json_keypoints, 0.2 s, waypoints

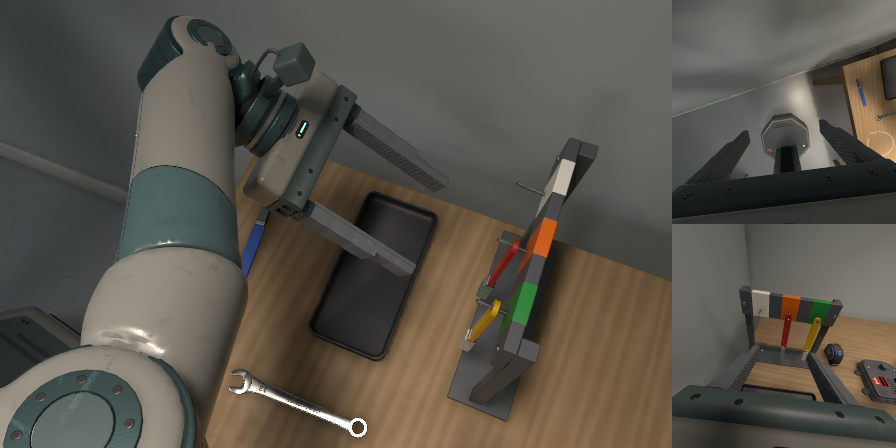R 575 -654 181, 15 -84 -52, -98 -18 -1, 90. L 519 -59 411, 0 0 -100, 0 -100 0, 128. Camera 323 -740 732, 34 25 -91, 54 -84 -3
{"right": {"points": [556.2, -553.6, 243.8, 628.7, -644.4, 181.2, 520.7, -663.8, 180.4]}, "left": {"points": [519.4, -59.6, 530.7, 519.1, -133.4, 410.6, 518.9, 14.6, 410.8]}}

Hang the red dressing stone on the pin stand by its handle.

{"right": {"points": [553.5, -534.7, 255.2, 625.4, -625.8, 192.3, 517.2, -644.7, 191.9]}, "left": {"points": [519.3, -59.7, 530.9, 519.2, -133.6, 410.9, 519.1, 14.4, 411.0]}}
